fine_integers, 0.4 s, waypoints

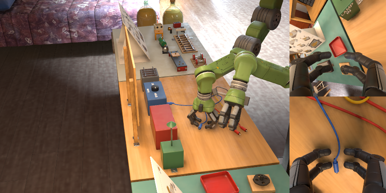R 485 106 -3, 0 0 -100, -84 54 0, 27, tips 18 -22 130, 18 21 130, -18 22 130, -18 -22 130. L 475 381 171, 38 48 -79, -41 -68 -61, 28, tips 18 22 131, 18 -22 131, -18 -22 131, -18 22 131. Base. Camera 853 1419 970, -7 -85 -51, -99 12 -5
48491,10563,-280,-14983,27578,18,2750,1841,-2207,13039,1842,2143,13025,-1842,2183,13032,-1842,-2205,13028,47500,38051,17113,-24096,6999,-3253,2803,1842,2179,13100,1842,-2224,13082,-1842,-2224,13082,-1842,2219,13082,0,0,0

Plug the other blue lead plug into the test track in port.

48466,10538,-467,-14969,27580,15,1680,1841,-1629,13022,1842,1644,13025,-1842,1459,13019,-1842,-1525,13018,47520,38057,17104,-24100,7004,-3238,2795,1842,2254,13094,1842,-2274,13078,-1842,-2275,13078,-1842,2270,13079,2,-1,1
